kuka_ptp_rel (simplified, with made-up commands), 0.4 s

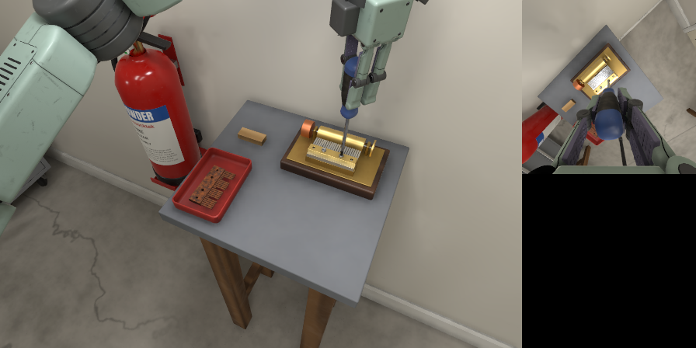R joints 20 112 80 68 73 107 -27, 546 -491 218, 1 0 -100, -91 -42 -1, 28. Torso joints 615. Base. Camera 116 -397 547, 62 8 -78, 7 -100 -5

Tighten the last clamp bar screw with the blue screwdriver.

PTP_REL {A1 0.26, A2 -1.95, A3 -2.85, A4 0.15, A5 2.62, A6 2.16, A7 46.96}
GRIP(0.0)
